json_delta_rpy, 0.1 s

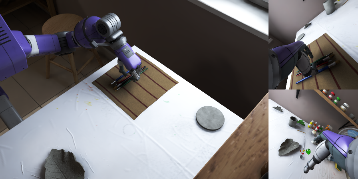R 419 34 1026, 0 0 -100, 100 0 0, 96, tips 15 -12 123, 21 106 124, 4 106 125, -13 107 122. L 339 539 767, 5 1 -100, -99 -14 -5, 11, tips 18 -27 107, 18 -63 108, 6 -44 74, -10 -40 66. Base. Camera 874 123 1552, -48 39 -78, 63 77 0

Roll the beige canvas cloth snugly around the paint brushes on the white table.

{"left": {"position": {"x": -9.4, "y": 1.1, "z": 6.8}, "rotation": {"roll": 0.0, "pitch": 0.6, "yaw": -0.6}, "grip": 0.07}}
